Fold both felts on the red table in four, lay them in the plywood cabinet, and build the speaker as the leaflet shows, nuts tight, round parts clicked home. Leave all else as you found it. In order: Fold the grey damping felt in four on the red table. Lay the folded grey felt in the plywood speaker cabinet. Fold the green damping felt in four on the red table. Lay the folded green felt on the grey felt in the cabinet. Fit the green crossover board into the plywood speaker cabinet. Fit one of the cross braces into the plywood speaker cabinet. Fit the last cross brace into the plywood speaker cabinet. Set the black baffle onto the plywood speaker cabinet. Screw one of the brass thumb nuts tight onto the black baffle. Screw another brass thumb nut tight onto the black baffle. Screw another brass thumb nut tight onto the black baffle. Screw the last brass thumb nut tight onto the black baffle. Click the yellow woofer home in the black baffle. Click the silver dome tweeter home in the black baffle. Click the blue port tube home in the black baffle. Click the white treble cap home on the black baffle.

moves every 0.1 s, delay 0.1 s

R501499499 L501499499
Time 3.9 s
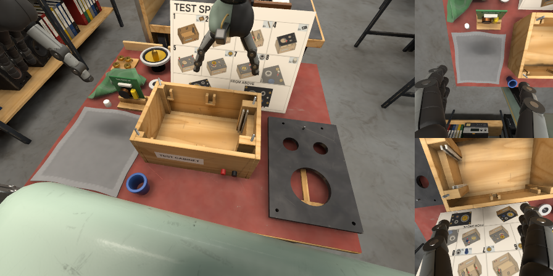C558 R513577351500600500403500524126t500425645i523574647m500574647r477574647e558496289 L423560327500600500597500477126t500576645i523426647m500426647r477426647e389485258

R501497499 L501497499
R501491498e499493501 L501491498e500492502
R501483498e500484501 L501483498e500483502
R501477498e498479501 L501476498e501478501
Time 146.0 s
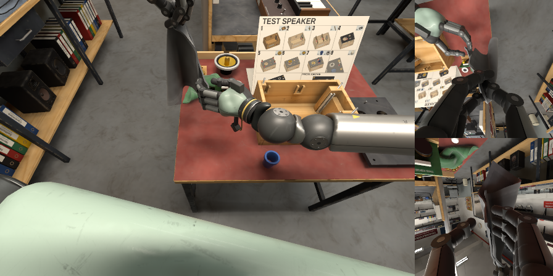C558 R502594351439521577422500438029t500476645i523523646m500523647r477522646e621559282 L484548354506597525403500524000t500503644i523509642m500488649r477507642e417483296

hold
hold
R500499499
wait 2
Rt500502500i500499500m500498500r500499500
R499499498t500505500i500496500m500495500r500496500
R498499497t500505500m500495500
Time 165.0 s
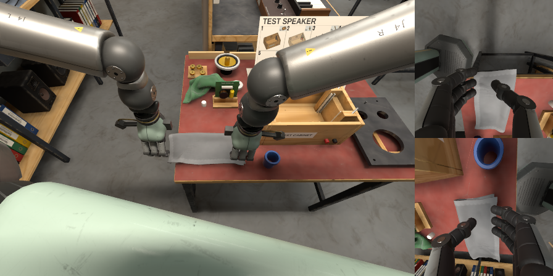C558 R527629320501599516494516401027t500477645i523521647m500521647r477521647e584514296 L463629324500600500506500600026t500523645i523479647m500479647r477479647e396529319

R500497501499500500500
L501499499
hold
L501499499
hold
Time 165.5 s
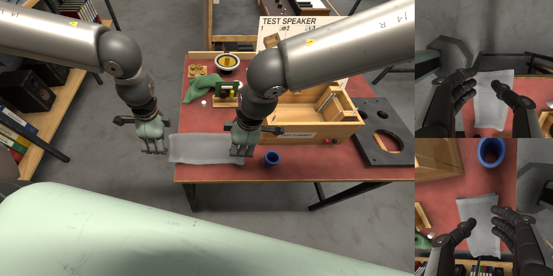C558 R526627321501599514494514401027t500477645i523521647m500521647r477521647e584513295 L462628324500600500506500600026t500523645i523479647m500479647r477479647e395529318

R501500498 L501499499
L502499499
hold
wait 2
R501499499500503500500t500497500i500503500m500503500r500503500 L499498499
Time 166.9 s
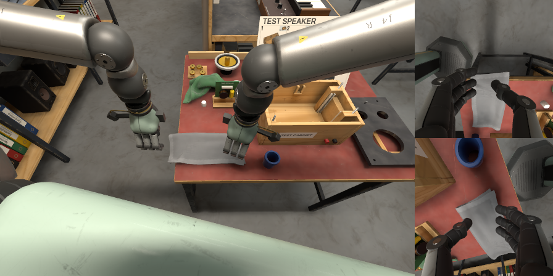C558 R525628323502600509458509410043t500469645i523530647m500530647r477530647e584517297 L458625327500600500506500600026t500523645i523479647m500479647r477479647e391528315

R499502503498517501500 L493494504
R500502502498517502500 L493494504
R500502502498517502500 L493493504
R500502503498517501500 L493493504
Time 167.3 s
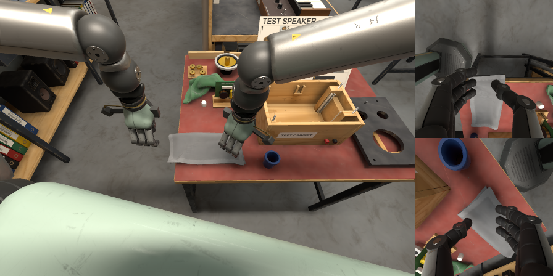C558 R525629324502600506436506424043t500469645i523530647m500530647r477530647e583519299 L455623329500600500506500600026t500523645i523479647m500479647r477479647e388528312

R499503503498517501500 L492493505
R500504502499517501500 L492494505e496496495
R501503503499517501500 L493494504
R501504503498517502500 L493493504
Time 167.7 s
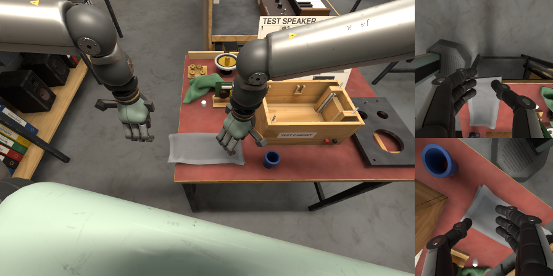C558 R524631326502600503418503443043t500469645i523530647m500530647r477530647e584523300 L451620332500600500506500600026t500523645i523479647m500479647r477479647e385528309

R501505503498517502500 L492493505
R501506503499517501500e500506502 L491492507
R501509503500517500500e498508503 L489492507
R500512504500516500500 L488491507e497495494
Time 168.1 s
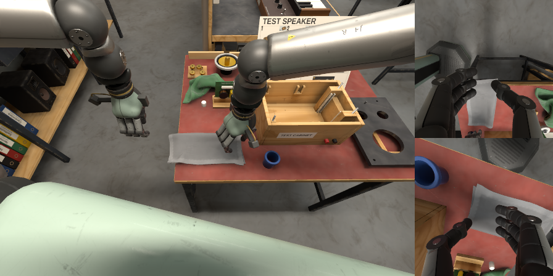C558 R524633327500600500406500466043t500469645i523530647m500530647r477530647e584526301 L447617334500600500506500600026t500523645i523479647m500479647r477479647e383528307

R500516504500517500500 L489490508e499490494
R501518503501517500500 L490491508500500501500
R502517502501516500500 L492493506
R502514502500512500500 L495495503
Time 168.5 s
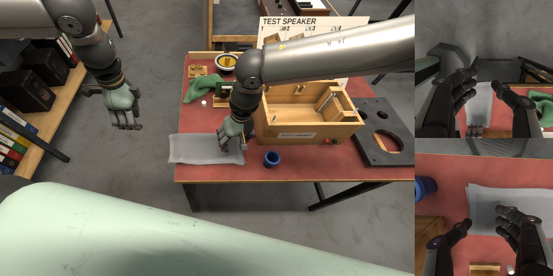C558 R524640330500600500400500491043t500469645i523530647m500530647r477530647e584532303 L442614338500600500506500600026t500523645i523479647m500479647r477479647e381526304

R501511500500508501500
R500509499 L500498499500500500500
R500508498500501500500
R500507499 L501499499
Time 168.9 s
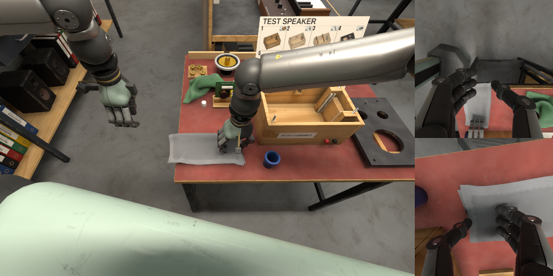C558 R525646330500600500400500504043t500469645i523530647m500530647r477530647e584537304 L441613339500600500506500600026t500523645i523479647m500479647r477479647e380526303

R501506499
R501504499
R501503499
hold
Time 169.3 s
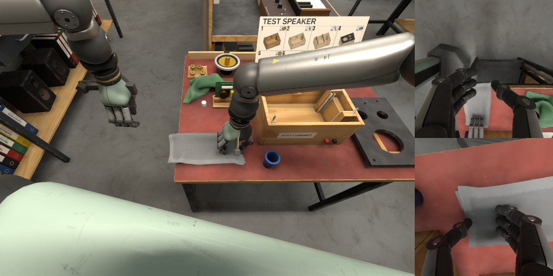C558 R524648330500600500400500504043t500469645i523529647m500529647r477529647e583539304 L441613339500600500506500600026t500523645i523479647m500479647r477479647e380526303

hold
Rt500502500i500498500m500499500r500499500
Rt500505500i500495500m500495500r500495500
hold
Rt500505500i500495500r500495500
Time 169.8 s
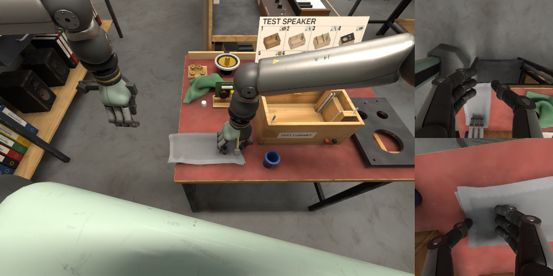C558 R524648331499600500400499504039t500471645i523527647m500527646r477527646e583539305 L441613340500600500506500600026t500523645i523479647m500479647r477479647e381526303

Rt500505500i500495500m500495500r500495500
Rt500505500i500495500
Rt500505500i500495500m500496500r500495500
Rt500505500i500495500m500496500
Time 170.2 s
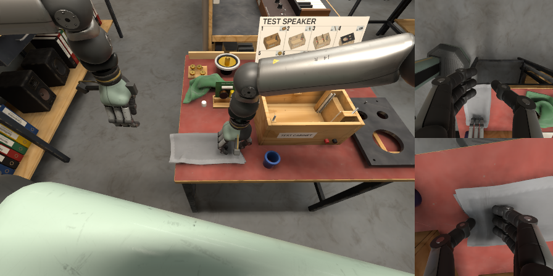C558 R524648331499600500400499504029t500476645i523523646m500523646r477523646e583539305 L441613339500600500506500600026t500523645i523479647m500479647r477479647e381526303

Rt500505500i500495500m500496500r500496500
Rt500505500i500495500m500496500r500496500
Rt500505500i500495500m500496500r500496500
Rt500505500i500495500m500496500r500496500
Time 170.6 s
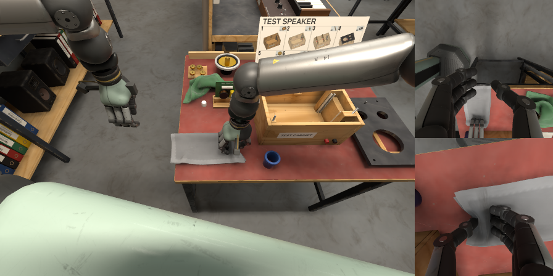C558 R524648331499600500400499504020t500481645i523518647m500519646r477519646e583539305 L441613339500600500506500600026t500523645i523479647m500479647r477479647e381526303

Rt500505500i500495500m500496500r500496500
Rt500505500i500495500m500496500r500496500
Rt500505500i500495500m500496500r500496500
Rt500505500i500495500m500495500r500496500
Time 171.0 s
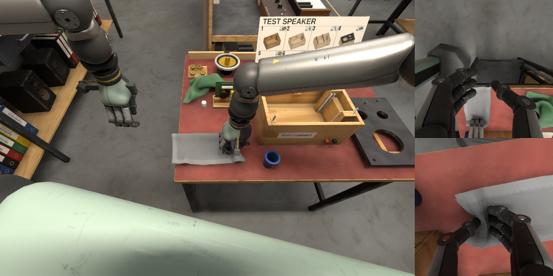C558 R524648331499600500400499504012t500485645i523514647m500516646r477515646e583539305 L441613339500600500506500600026t500523645i523479647m500479647r477479647e381526303

Rt500505500i500494500r500496500
Rt500506500i500494500m500494500r500495500
Rt500501499i500494499r500495500
Ri500493499m500498499r500495500
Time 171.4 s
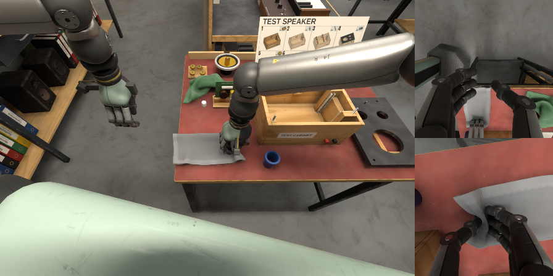C558 R524648331499600500400499504009t500488646i523511648m500515648r477512647e583539305 L441613340500600500506500600026t500523645i523479647m500479647r477479647e381526303

Ri500493499r500494500
Ri500493499r500494499
Ri500498499r500493499
Rr500493499
Rt500501499r500496499
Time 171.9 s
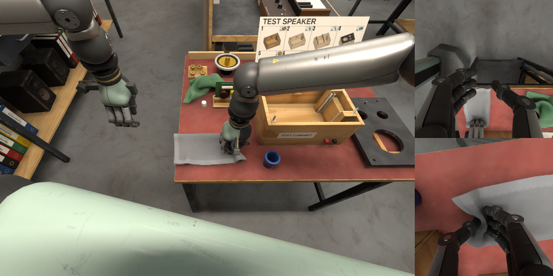C558 R524648331499600500400499504010t500486645i523507648m500514647r477508647e583539305 L441613340500600500506500600026t500523645i523479647m500479647r477479647e381526303

Rt500504498i500495498m500498499r500497498
Rt500508497i500494498m500496499r500496498
Rt500510497i500493498m500496499r500495498
Rt500509497r500495498
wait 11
R501498498t500512495i500492497m500493498r500493497
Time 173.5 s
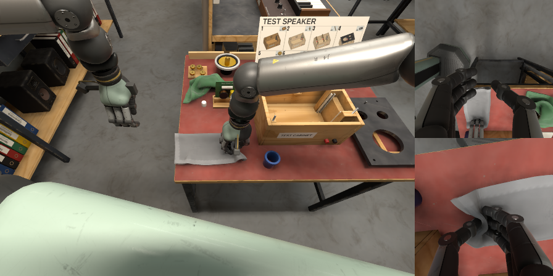C558 R524648331500600500400500504008t500487645i523506647m500513647r477507647e583539305 L441613339500600500506500600026t500523645i523479647m500479647r477479647e381526303

R499492498t500516492i500490496m500491497r500491496
R495484499t500516492r500491496
R493477499t500516492
R493475499e495483498
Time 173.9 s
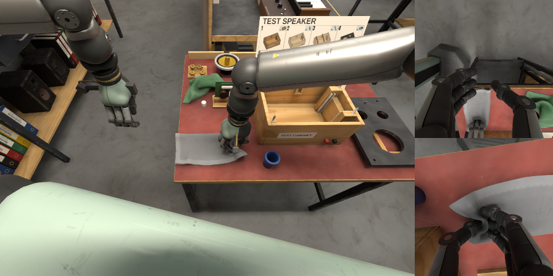C558 R523644330500600500400500504007t500488644i523503646m500513647r477503645e583537304 L441613339500600500506500600026t500523645i523479647m500479647r477479647e380526303

R492475499
R493476500
R493476500
R493476500
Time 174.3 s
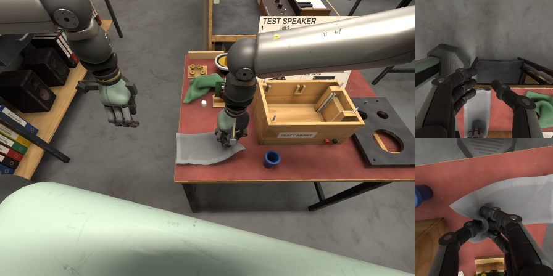C558 R519633331500600500400500504007t500488644i523503646m500513647r477503645e581530303 L441613339500600500506500600026t500523645i523479647m500479647r477479647e380526303

R493476500
R491476500
R490476500
R491476500
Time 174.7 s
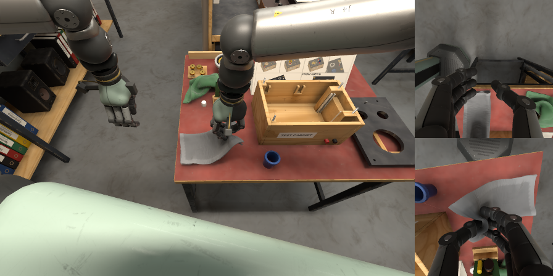C558 R515623331500600500400500504007t500488644i523502646m500513647r477503645e579525302 L441613339500600500506500600026t500523645i523479647m500479647r477479647e380526303

R491476500e490484496
R491476501e488479494
R492476501e488476492
R493476500e489480493
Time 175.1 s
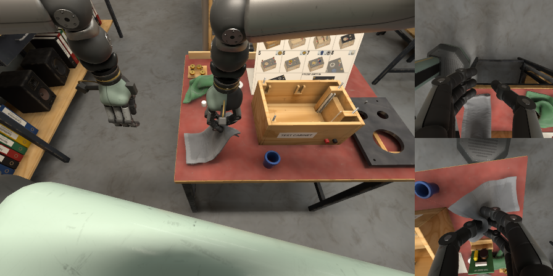C558 R511612332500600500400500504007t500488644i523502646m500513647r477503645e575517300 L441613339500600500506500600026t500523645i523479647m500479647r477479647e380526303

R494475500
R496476501
R498477502
R500477502e495483491
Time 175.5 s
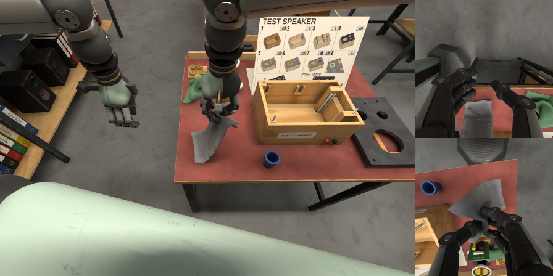C558 R509602333500600500400500505007t500488644i523502646m500513647r477503645e571510297 L441613339500600500506500600026t500523645i523479647m500479647r477479647e381526303

R502476501e494478487
R505475502e496481488
R507476503
R508477505
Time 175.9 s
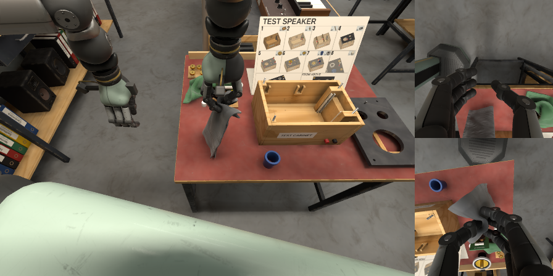C558 R510592335500600500400500504007t500488644i523502646m500513647r477503645e570502293 L441613339500600500506500600026t500523645i523479647m500479647r477479647e381526303

R509477506
R511477506e498485488
R512478505e496482485
R510482504e497487489
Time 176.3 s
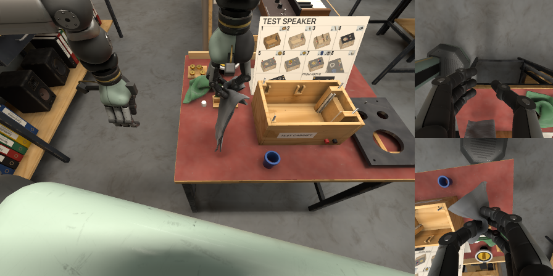C558 R514582338500600500400500505007t500488644i523502646m500513647r477503645e570497288 L441613339500600500506500600026t500523645i523479647m500479647r477479647e381526303

R508487503
R505493501
hold
hold
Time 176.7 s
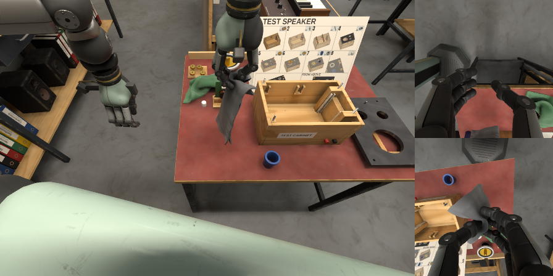C558 R516578339500600500400500505007t500488644i523502646m500513647r477503645e569493285 L441613339500600500506500600026t500523645i523479647m500479647r477479647e381526303

hold
hold
hold
hold
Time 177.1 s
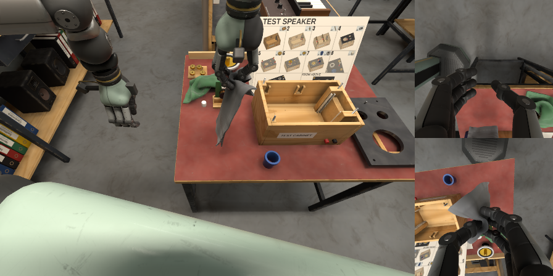C558 R516578339500600500400500505007t500488644i523502646m500513647r477503645e570493285 L441613339500600500506500600026t500523645i523479647m500479647r477479647e381526303

hold
hold
hold
hold
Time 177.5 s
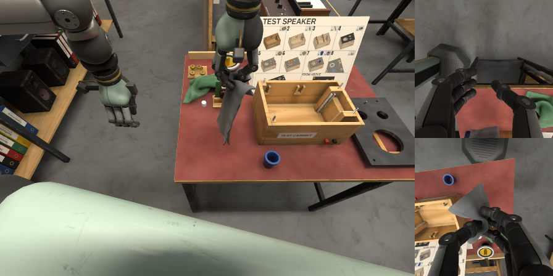C558 R516578339500600500400500505007t500488644i523502646m500513647r477503645e569493285 L441613339500600500506500600026t500523645i523479647m500479647r477479647e381526303

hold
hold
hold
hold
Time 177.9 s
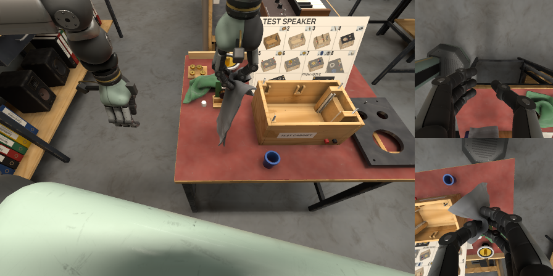C558 R516578339500600500400500505007t500488644i523502646m500513647r477503645e569493285 L441613339500600500506500600026t500523645i523479647m500479647r477479647e381526303

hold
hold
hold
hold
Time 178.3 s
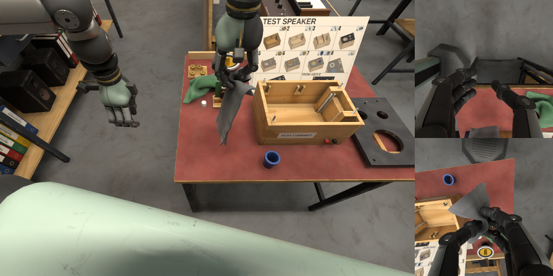C558 R516578339500600500400500505007t500488644i523502646m500513647r477503645e569493285 L441613339500600500506500600026t500523645i523479647m500479647r477479647e381526303

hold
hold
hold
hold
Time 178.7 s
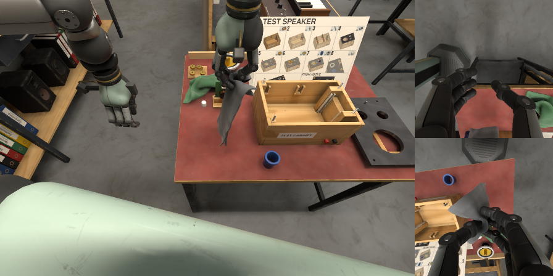C558 R516578339500600500400500505007t500488644i523502646m500513647r477503645e569493285 L441613339500600500506500600026t500523645i523479647m500479647r477479647e381526303

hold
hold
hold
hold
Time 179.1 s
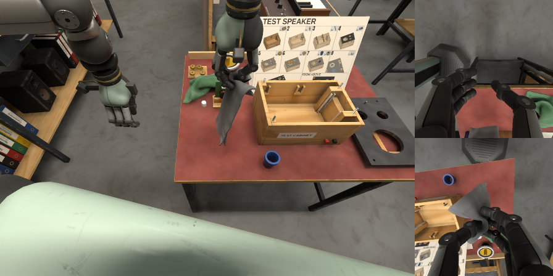C558 R516578339500600500400500505007t500488644i523502646m500513647r477503645e569493285 L441613339500600500506500600026t500523645i523479647m500479647r477479647e381526303

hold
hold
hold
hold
R503493501
